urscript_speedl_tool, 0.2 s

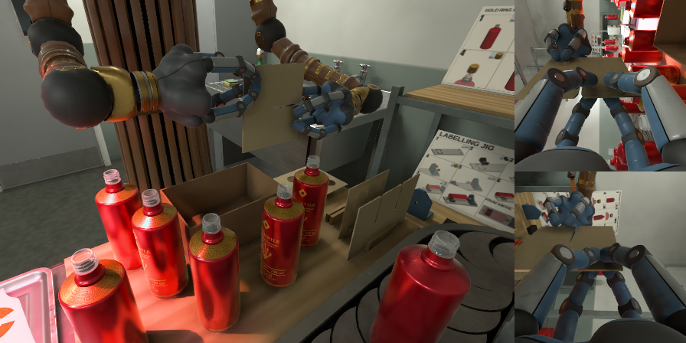R -13 102 531, 82 3 58, 43 -71 -57, 4, tips 0 -11 178, 11 0 178, -1 12 178, -12 1 178. L 91 192 611, -81 0 -58, -41 71 57, 20, tips 0 20 178, 19 0 178, 0 -20 178, -19 0 178. Base. Camera 519, 1 49 87, 100 -1 0

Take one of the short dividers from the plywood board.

speedl(in_tool([0.000, 0.000, 0.000, 0.00, 0.00, 0.00]), a=5) # right
rq_move(255) # right
set_thumb([0.000, 0.000, 0.000]) # right
set_index([0.000, 0.000, 0.000]) # right
set_middle([0.000, 0.000, 0.000]) # right
set_ring([0.000, 0.000, 0.000]) # right
speedl(in_tool([0.000, 0.000, 0.000, 0.00, 0.00, 0.00]), a=5) # left
rq_move(215) # left
set_thumb([0.000, 0.000, 0.000]) # left
set_index([0.000, 0.000, 0.000]) # left
set_middle([-0.001, 0.010, 0.004]) # left
set_ring([0.010, -0.002, 0.004]) # left
set_base([0.000, 0.000, 0.00])
